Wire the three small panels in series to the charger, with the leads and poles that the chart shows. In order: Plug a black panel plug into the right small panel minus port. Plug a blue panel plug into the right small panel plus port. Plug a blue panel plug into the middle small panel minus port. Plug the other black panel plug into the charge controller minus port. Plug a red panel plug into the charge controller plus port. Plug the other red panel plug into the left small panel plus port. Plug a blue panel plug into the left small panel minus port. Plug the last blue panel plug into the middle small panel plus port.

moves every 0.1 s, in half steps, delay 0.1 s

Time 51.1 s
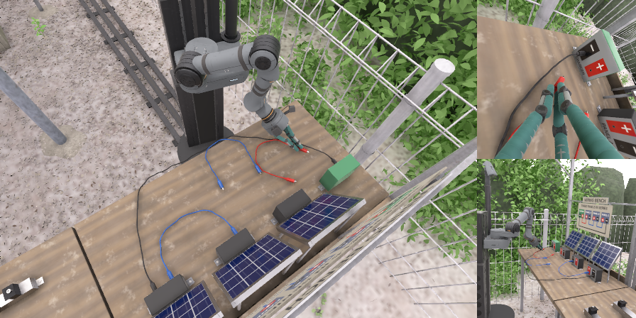C562 R578760404569564467558424471010e528653428

R537494467497534500500
R537500470499534501500
R539502468500534500500
R537502467499534499500
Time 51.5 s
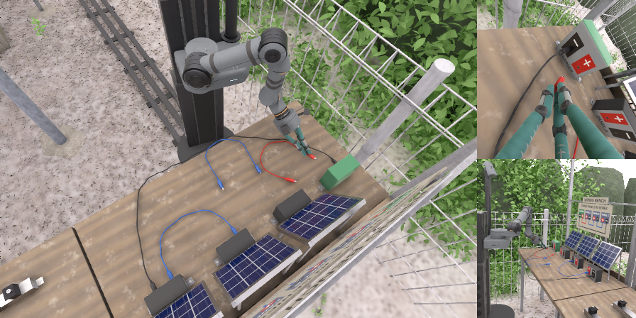C562 R586758397558565450549424458010e535652434

R533500471499530499500
R525500477500524500500
R515500487500514500500
R506500495
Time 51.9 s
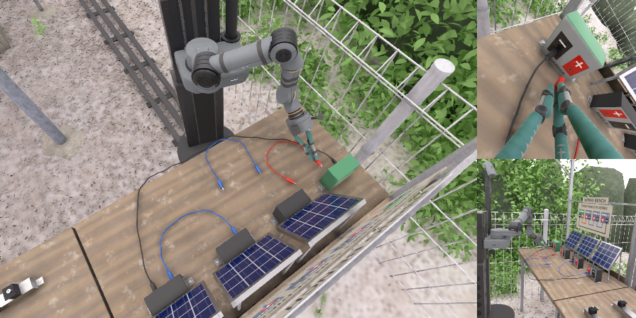C562 R593759391546565439538424448010e544654437

hold
hold
hold
R508498485499504499500
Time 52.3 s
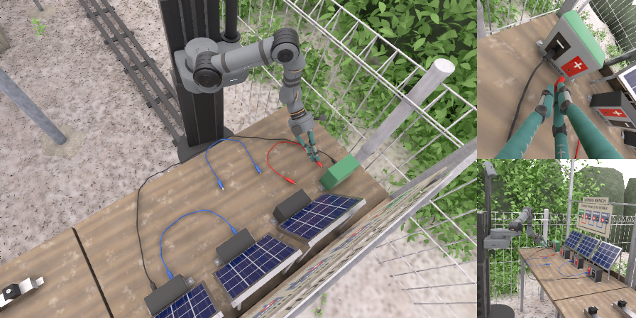C562 R593759390545564438537423447010e545654437

R514496474496506498500
R516498475
R512500484
R508500488
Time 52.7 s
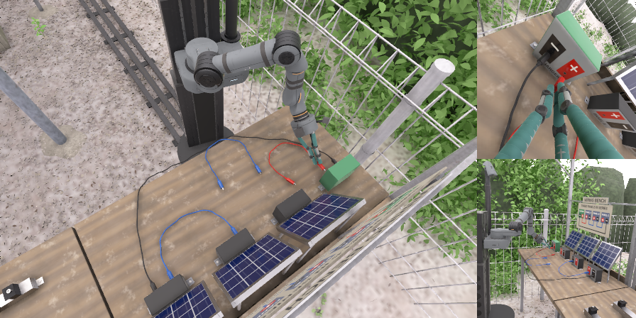C562 R596758386543563435535422448010e546655436

R508498488
R509500486
R511500485499500499500
R512502481497500497500
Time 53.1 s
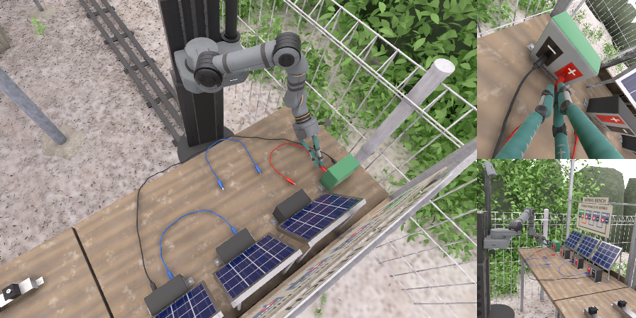C562 R597758384543563436535422448010e546656434

R516502475
R519502473496500496500
R519502473
hold
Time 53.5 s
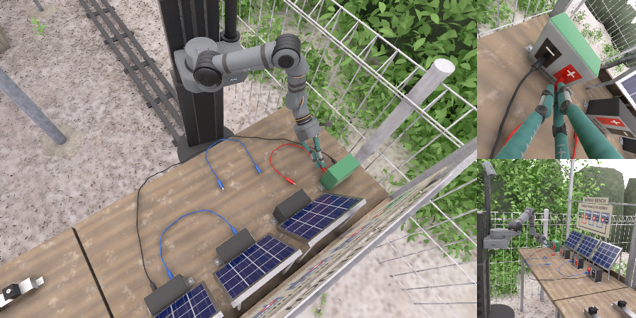C562 R598759382544563435535422448010e547657433

hold
R508500485499500499500
R503498495500500500500
R500498500500500500500
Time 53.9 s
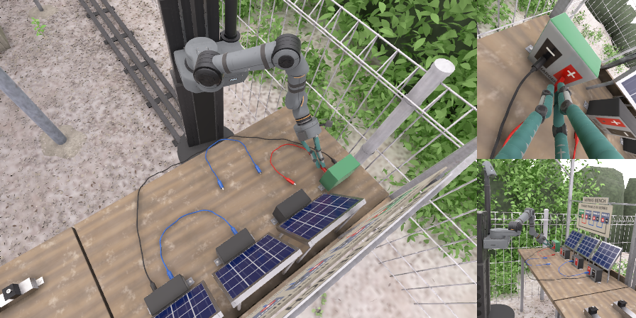C562 R598758382544563436535422448010e546657432

R497498503500500500500
hold
R497500503
hold
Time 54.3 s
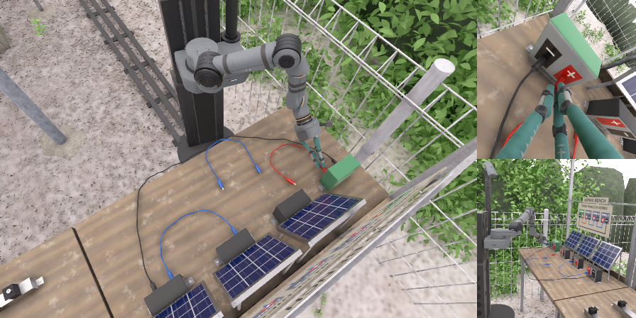C562 R598758382544563436535423447010e546656433

hold
R496500504501500501517
hold
hold
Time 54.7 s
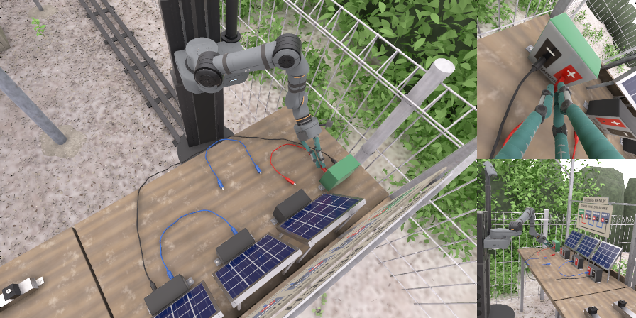C562 R598758383544564436536423447012e546656433

hold
R501500499
hold
hold
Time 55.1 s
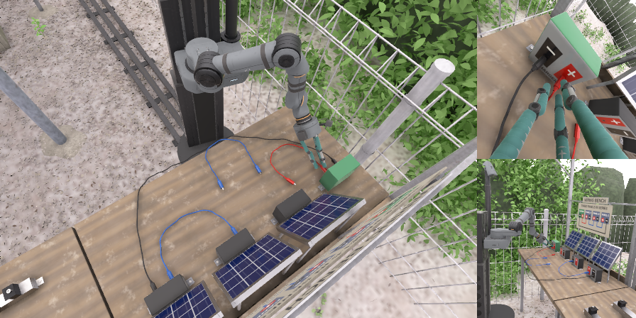C562 R598758383543564436536423447027e546656433

hold
R484474515500492500500
R463452522500484500500
R436458506500476500500
R417480485499468501500
